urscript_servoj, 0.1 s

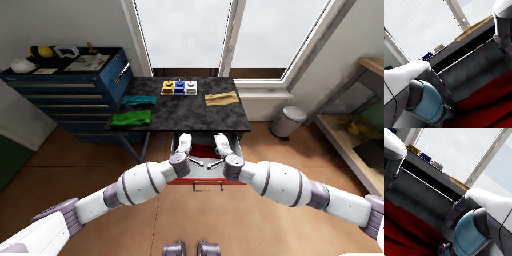R joints 48 51 -69 121 -24 -64 87, 603 -156 725, 42 0 -91, 91 0 42, 41, tips 22 25 154, 30 86 155, 6 87 154. L joints 43 33 -63 115 -26 -69 74, 617 30 716, 41 0 -91, -91 1 -41, 0, tips 22 -47 154, 31 -64 155, 6 -63 154. Torso joints 465. Base. Head 0 52. Camera 199 0 1418, 62 0 -79, 0 -100 0
servoj([0.8438, 0.8906, -1.2098, 2.1033, -0.4162, -1.1241, 1.5194]) # right
rq_move(168) # right
set_thumb([0.022, 0.025, 0.154]) # right
set_index([0.030, 0.086, 0.155]) # right
set_middle([0.006, 0.087, 0.154]) # right
servoj([0.7576, 0.5771, -1.0926, 2.0048, -0.4595, -1.2098, 1.2999]) # left
rq_move(255) # left
set_thumb([0.022, -0.047, 0.154]) # left
set_index([0.031, -0.064, 0.155]) # left
set_middle([0.006, -0.063, 0.154]) # left
set_torso([0.465])
set_base([0.000, 0.000, 0.0000])
set_head([0.0002, 0.9073])

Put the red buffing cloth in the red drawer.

servoj([0.8390, 0.8903, -1.2110, 2.1027, -0.4245, -1.1243, 1.5225]) # right
set_thumb([0.021, 0.025, 0.153]) # right
set_middle([0.006, 0.086, 0.155]) # right
set_thumb([0.022, -0.061, 0.149]) # left
set_index([0.029, -0.053, 0.151]) # left
set_middle([0.006, -0.060, 0.152]) # left
